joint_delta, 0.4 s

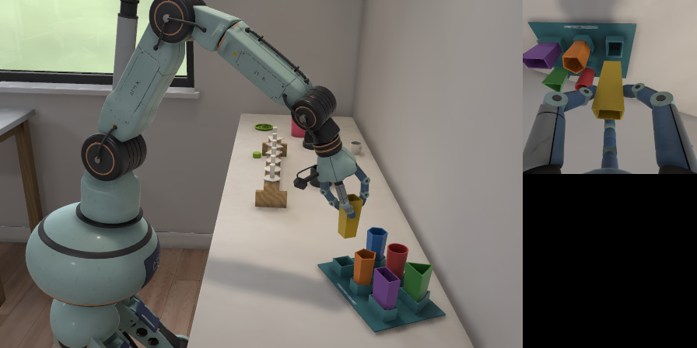R joints 18 15 101 24 37 -117, 538 -125 182, 40 8 -91, 11 98 14, 36, tips 0 -27 146, 24 13 146, -21 12 146. Torso joints 252. Base. Camera 347 -1156 673, -1 93 -38, 100 3 3

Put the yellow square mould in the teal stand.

R498543548587410415485t501510496i489490494m504497499 B500500500
